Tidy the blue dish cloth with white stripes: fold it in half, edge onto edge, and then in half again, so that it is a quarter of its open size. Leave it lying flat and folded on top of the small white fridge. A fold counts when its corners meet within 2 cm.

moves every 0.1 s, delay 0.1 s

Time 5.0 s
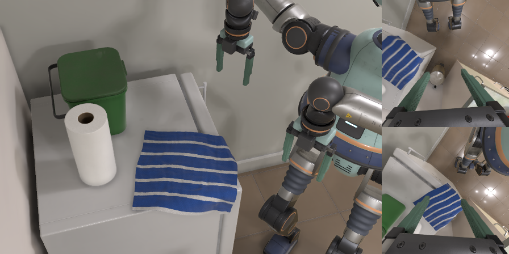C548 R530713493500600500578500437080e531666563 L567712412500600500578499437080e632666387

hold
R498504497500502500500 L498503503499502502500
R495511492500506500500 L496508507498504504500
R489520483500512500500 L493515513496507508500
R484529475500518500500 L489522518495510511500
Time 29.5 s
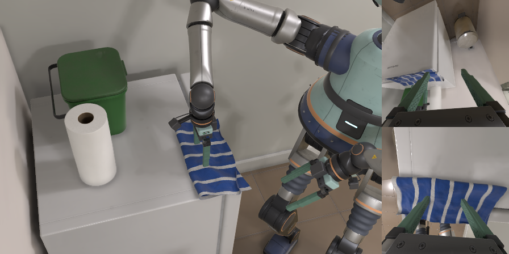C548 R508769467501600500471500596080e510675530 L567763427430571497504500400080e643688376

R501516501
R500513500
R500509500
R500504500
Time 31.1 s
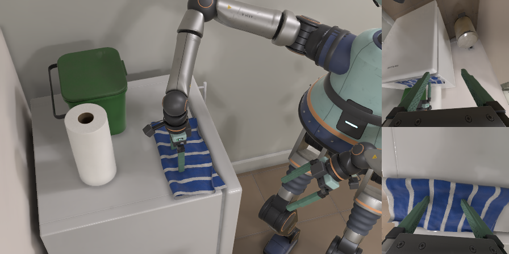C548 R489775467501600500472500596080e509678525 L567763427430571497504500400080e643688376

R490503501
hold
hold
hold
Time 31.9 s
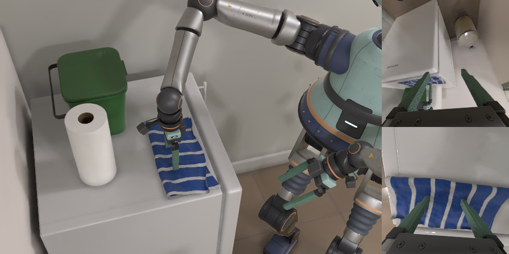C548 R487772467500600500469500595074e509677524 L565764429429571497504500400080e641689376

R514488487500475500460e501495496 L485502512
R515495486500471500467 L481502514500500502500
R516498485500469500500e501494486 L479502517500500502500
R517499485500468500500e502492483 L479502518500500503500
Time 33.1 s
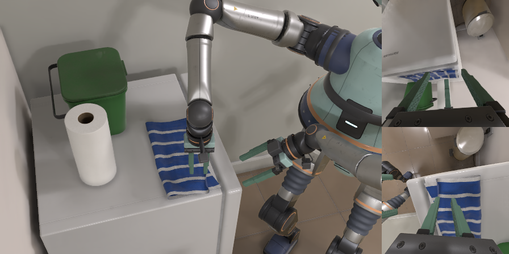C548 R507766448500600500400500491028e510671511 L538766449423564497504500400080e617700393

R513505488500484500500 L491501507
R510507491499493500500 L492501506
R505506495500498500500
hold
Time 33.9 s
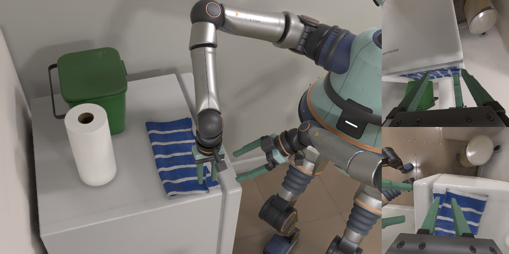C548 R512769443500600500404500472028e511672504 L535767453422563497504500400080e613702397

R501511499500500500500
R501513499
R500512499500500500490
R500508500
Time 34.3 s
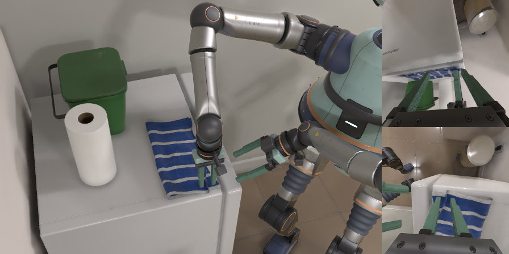C548 R513773442500600500404500471020e511673502 L535767452422563497504500400080e613702397

R500504500
R500501500
hold
R500500500500500500494
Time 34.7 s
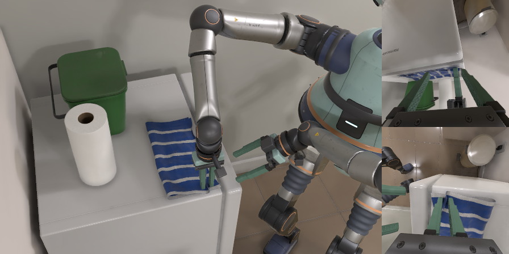C548 R513775442501600500404500471014e511675501 L535767453422563497504500400080e613702397

R500500500
R500500500500500500495
hold
hold
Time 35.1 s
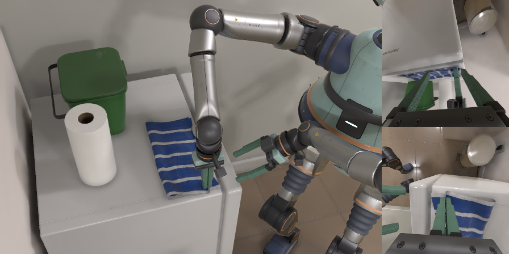C548 R513775442501600500404500471002e511675501 L535767452422563497504500400080e613702397

hold
hold
hold
hold
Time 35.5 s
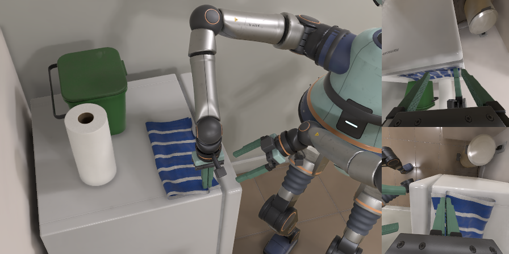C548 R513775442500600500404500471002e511675501 L535767453422563497504500400080e613702397

hold
R498492500500500502500
R495484500499500505500e502490507
R493478501498500508500e503486510
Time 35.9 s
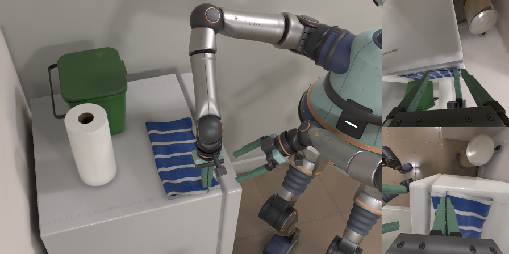C548 R512773442498600499404498471002e511674502 L535767452422563497504500400080e613702397

R490476502497500511500
R487476502496500513500
R486477503496500515500
R485478503496500515500
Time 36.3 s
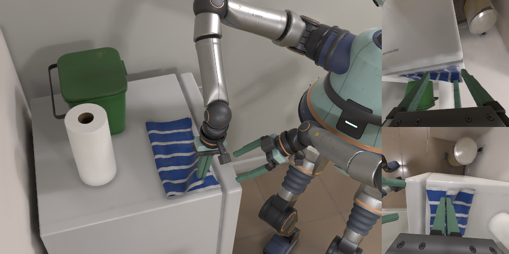C548 R507762443481598494406480472002e513666506 L535767453422563497504500400080e613702397

R485479503496500515500e503491512 L498500500
R484482504496500515500e499499513 L492501499
R483485504495500516500e500499510 L484502499
R483488504495500516500 L474504499
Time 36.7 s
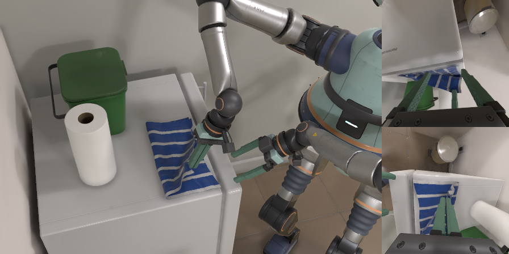C548 R500754445459590488413457474002e514662511 L532767452422563497504500400080e613702398

R483489504496500515500 L467505498e490501514
R480490504496500515500 L465505497e489505517
R478492505495500514500 L467506497e493515514
R479496505496500511500 L475509498e496517511
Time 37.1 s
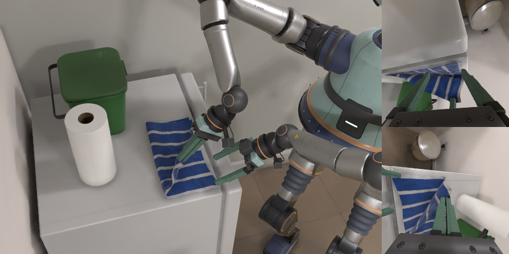C548 R492749447439577482426437478002e515661514 L518769451422563497504500400080e609703403

R482498503498500508500 L484511499e498517509
R490500502 L492509500e501516505
L497508499e502513502
L499507499e502510501
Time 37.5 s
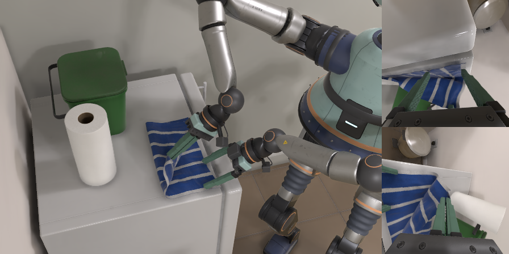C548 R486748448432571480432429480002e514662516 L512773451422563497504501400080e608711408

L500506500e501506501
hold
L501504500500500500500
hold
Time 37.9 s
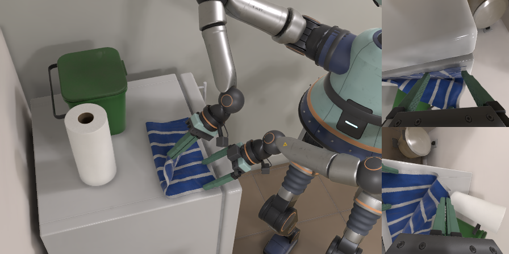C548 R486748448432571480432429480002e514663516 L512774451422562497504500400080e608713408

hold
R505499500501500497500
R512498499502500493500
R521497499503500489500
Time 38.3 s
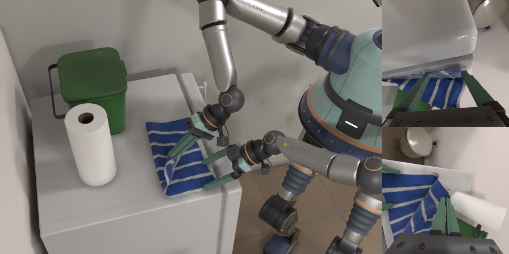C548 R487748448435573481430432479002e514662516 L512774451421561497504500400080e608714408

R526497499504500487500
R528500499504500487500
R527504497503500489500
R526509497503500490500
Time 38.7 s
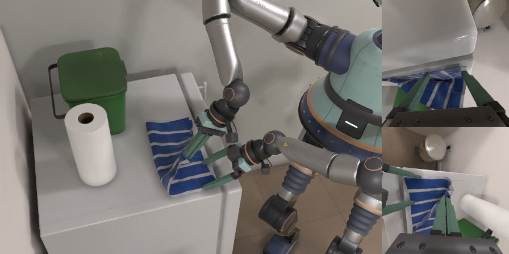C548 R499747448449585485419447476002e516659516 L512774451421561497504500400080e608714408

R525512497503500491500
R521511497502500493500
R516509497502500495500e496507493
R508505498501500497500
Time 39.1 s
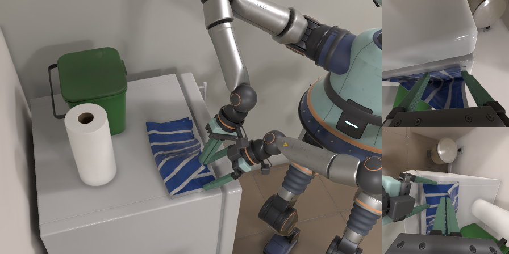C548 R509752446459590488413457474002e516659511 L512774451421561497504500400080e608714408

hold
R500501500
hold
hold
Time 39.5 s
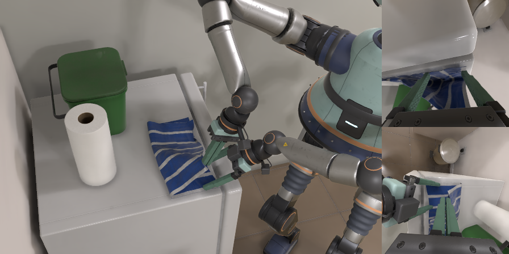C548 R511753446461591489413459474002e515661511 L512774451421561497504500400080e608714408

R500500500
L500503500
L500499500
L502496500
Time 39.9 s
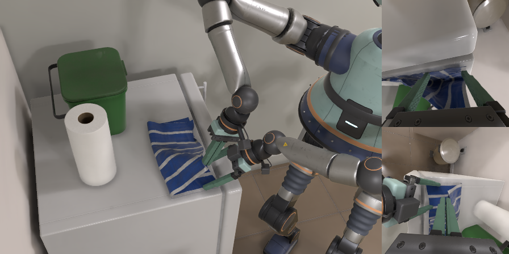C548 R511753446461591489413459474002e515661511 L512774451421562497504500400080e608713408

L508493499
L518492499
L531493500
R501501500 L541495499e516498477
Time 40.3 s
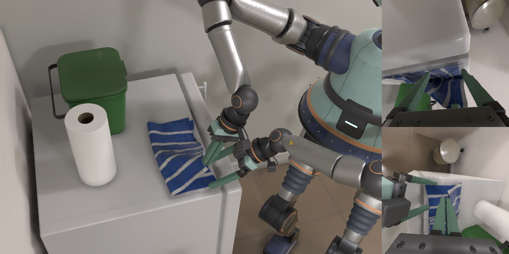C548 R511753446461591489413459474002e515661511 L517772451422562497504500400080e610712405

R504508500 L546495495501500499500e519495474
R507516500 L548494490e522494473
R510523500499500501500 L545493481500500497500e526490471
R511527501499500502500 L543493474500500496500e530486470
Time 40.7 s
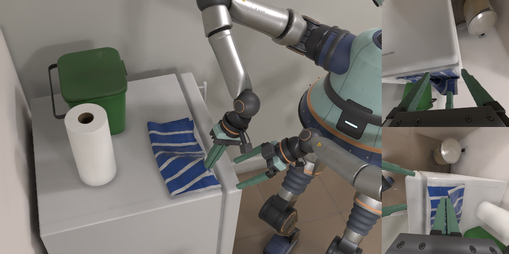C548 R513758446460591489413459474002e515662508 L538769448423563498504501400080e619710393

R510527501499500504500e495519480 L542494470500500495500e533483470
R508525500499500505500e494524483 L542494469500500495500e537481473
R506521500498500505500e496521485 L540493470500500495500e539481476
R504516500498500504520 L536494474500500496500e537483480
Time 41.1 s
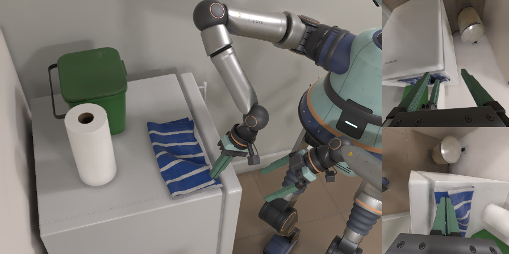C548 R516769446455588487416453475002e513669500 L556766435427568497504501400080e633703380

R502506500 L528495479500500497500e530484486
R500498500500500500537 L518497486500500498500
R501496501 L509499493
R502496501 L503500498
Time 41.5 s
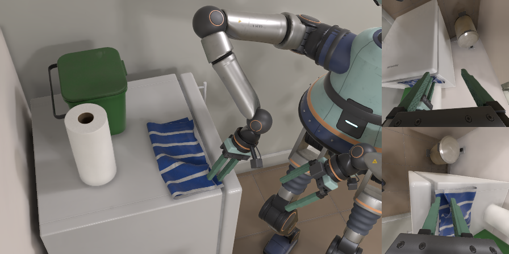C548 R517771446452587486417450476030e512672497 L567764427429571498504501400080e647697374

R502489501
R500482500500501500491
R498481499499505498500
R496485498499510495500
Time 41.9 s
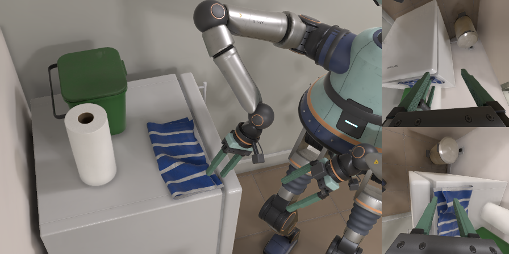C548 R518766446452587486417450476040e513669498 L567764427430571498504501400080e648697374

R494492498499513494500
R493498498498515493500
R494501498498516493500
R494502498498517493500
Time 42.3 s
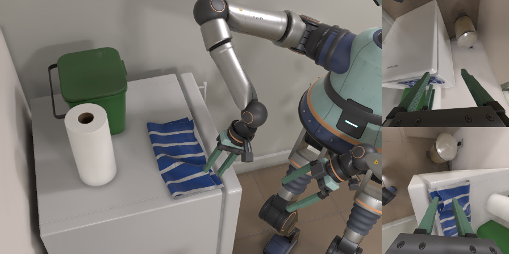C548 R516762446458590492410458493034e513667502 L567764427430571497504501400080e647697374

R494502497498516492500e497508505
R494501497498516492500
R494501498498516493500
R494501497498515493500
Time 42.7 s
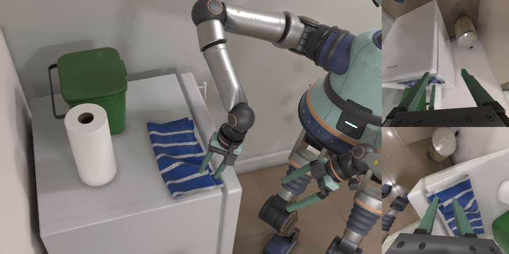C548 R513763444469595499407470520034e512670504 L567764427430571498504501400080e648697374

R494501497498516493500
R494501497498516493500
R494501497498516492500
R495501497498515492500
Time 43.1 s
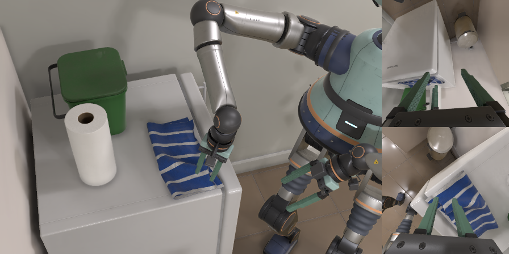C548 R511763443479598502411480541034e511672504 L567764427430571497504501400080e648697374

R495501497498515493500
R494501496498516493500e500499500
R494500496498516493500
R494500496498516493500
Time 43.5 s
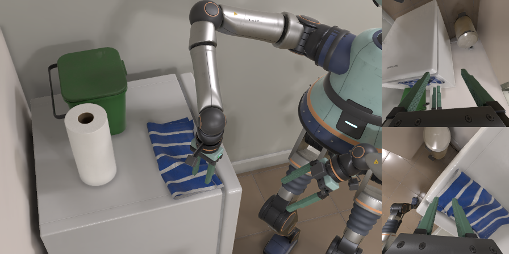C548 R508764442493600502423493564034e510673505 L567764427430571497504501400080e648697374

R496502497498514495500
R497503498499512497500
R497504498499512498500
R497504498500511499500
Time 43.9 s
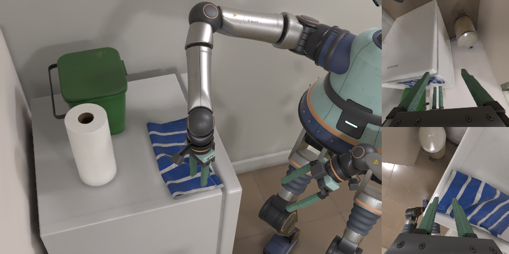C548 R506765440500600500438500578034e510675505 L567764427430571497504501400080e648697374

R497504499500511500500
R497504499500511501500
R497504498500511500500
R497505498500511500500
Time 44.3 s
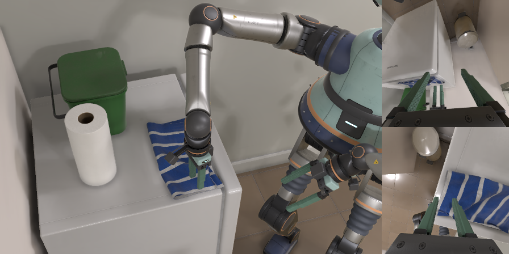C548 R505766439500600500452500588034e510675504 L567764427430571497504501400080e648697374

R497505499500511500500
R498505499500511500500
R498504498500509500500
R498503498500507500500
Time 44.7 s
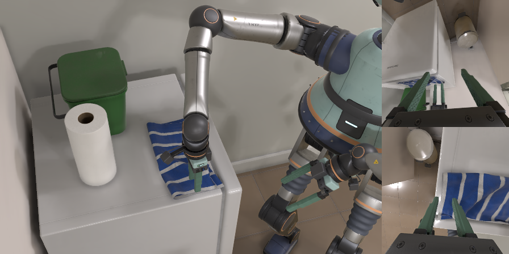C548 R504768439500600500466500594034e510676502 L567764427430571497504501400080e648697374

hold
hold
hold
R502499501500496500490 L497500502500500500460
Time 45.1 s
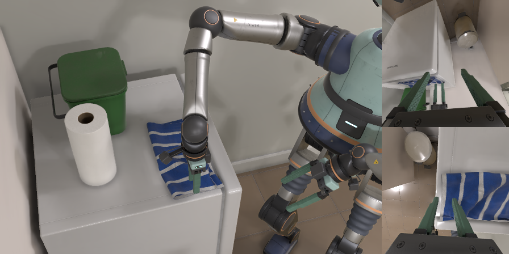C548 R504769438500600500472500596034e510676501 L567764427430571497504501400080e648697374

R503499502500490500500 L494501504
R505499502500483500500 L493501505
R507498503500477500500 L492501505500500501500
R509498503500473500500 L489501507500500502500
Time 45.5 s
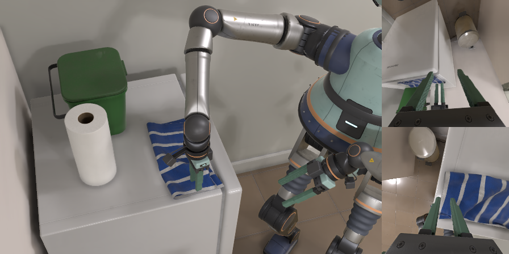C548 R505769439500600500454500589024e510676502 L565764429429571498504501400057e645698374

R510498504500471500500 L486501511500500502500
R510498504500469500500 L485502512500500502500
R509498504499469500500 L485502512500500502500e482506510
R510498504500469500500 L482502513500500502500e481505510
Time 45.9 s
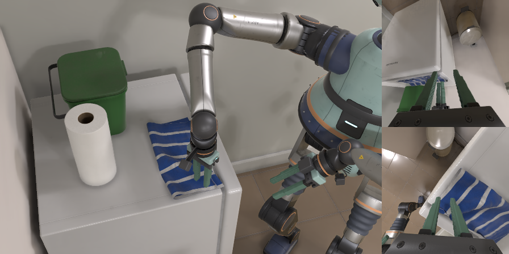C548 R510768441500600500420500559024e510675504 L559765433427569498504501400040e639701377

R509498504500471500500e501495502 L480502515499500503500e479508513
R507499504500475499500e502494501 L479502516499500503500e479509514
R507500503500479499500e500498501 L479502516500500503500e480510514
R506502502500482498500 L481502513e484508513
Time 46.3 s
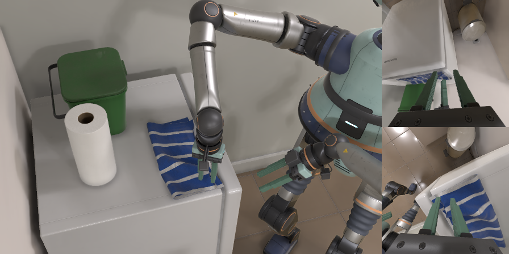C548 R513767443500600500403500522024e510673505 L550766440425566497504500400040e630704382

R505502502500484498500 L484501511500500502500e487506511
R504502502500484498500 L485502511500500502500e488506511
R504502502500484497500 L486502511500500502500e489507511
R504503502500484497500e500500499 L489501509500500502500e491504509
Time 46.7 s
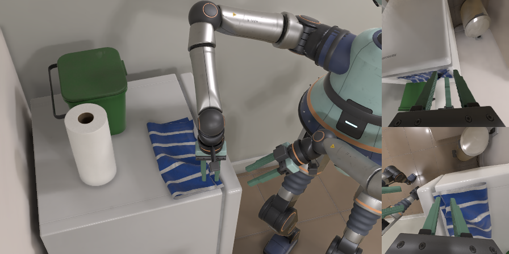C548 R515768443503600501400503497024e510675506 L542767445423564497504500400040e624707388

R504503503500484498500e502495497 L492501506
R504501502500486499500 L494500504500500501500
R503501502500489499500 L495501505
R502501501500494499500
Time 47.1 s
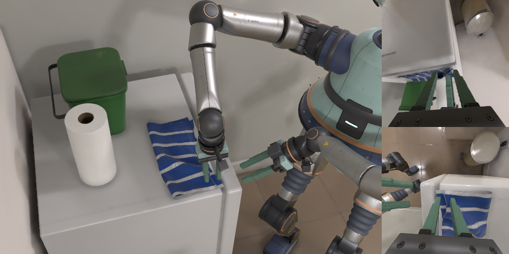C548 R517769444506600502403506475024e510674506 L539767447422562497504500400040e621709391

hold
L500499500
hold
hold
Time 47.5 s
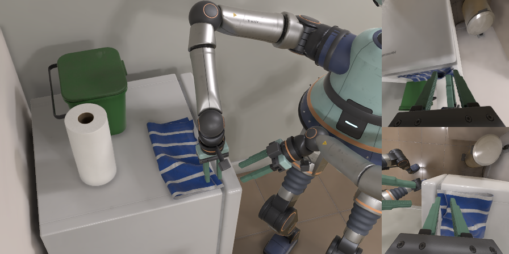C548 R517769445506600502404507472024e510674506 L538767448422562497504500400040e620709391

hold
hold
hold
hold
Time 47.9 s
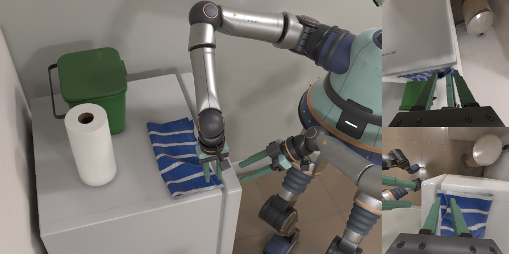C548 R517769445506600502404507472024e510674506 L538767448422562497504500400040e620709392

R499503499
R497508498
R497511498
R499512499
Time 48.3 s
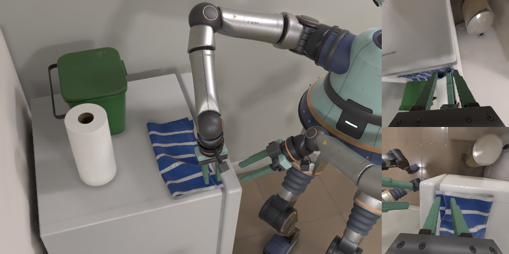C548 R516771444507600502404507472024e510675505 L538767448422562497504500400040e620709392

R500510499
R500507500
R500504500
R501502500
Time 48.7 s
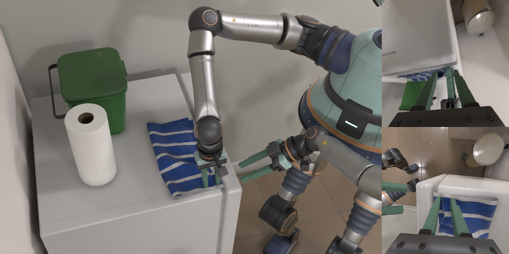C548 R516775444506600502404507472024e510677503 L538767448422562497504500400040e620709392

hold
L500501500
R500502500501500499494
R499502500
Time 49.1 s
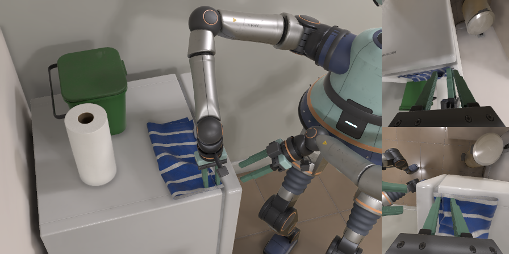C548 R516775444506600502404506472024e510676503 L538767448422562497504500400040e620709392

R499501500500500500491
R498501500
R497501500500500500494
R497501500500500499494
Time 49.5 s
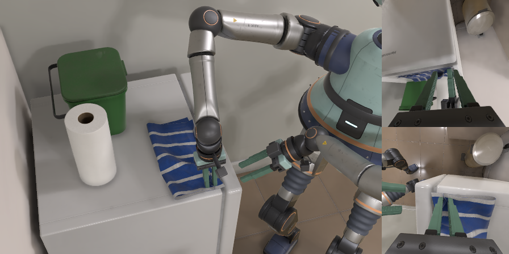C548 R515775443506600502404506472008e510676502 L538767448422562497504500400040e620709392

R497502500
R496502499501500500500
R496501499
hold
